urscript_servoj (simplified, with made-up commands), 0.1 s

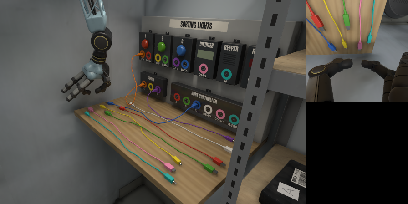R joints -24 54 0 108 -123 -24 -31, 588 349 92, -9 34 -94, -100 -4 8, 22, tips 0 -24 158, 30 125 157, 0 22 160, -30 125 157. Torso joints 740. Camera 255 -535 447, 57 71 -40, 79 -62 3
servoj([-0.4248, 0.9442, 0.0065, 1.8930, -2.1481, -0.4245, -0.5407])
rq_move(218)
set_thumb([0.000, -0.024, 0.158])
set_index([0.030, 0.125, 0.157])
set_middle([0.000, 0.022, 0.160])
set_ring([-0.030, 0.125, 0.157])
set_torso([0.740])

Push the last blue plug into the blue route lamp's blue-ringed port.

servoj([-0.4580, 1.0203, -0.0563, 1.7390, -2.2711, -0.5685, -0.5437])
rq_move(217)
set_thumb([0.000, -0.024, 0.157])
set_index([0.030, 0.124, 0.156])
set_ring([-0.030, 0.125, 0.156])
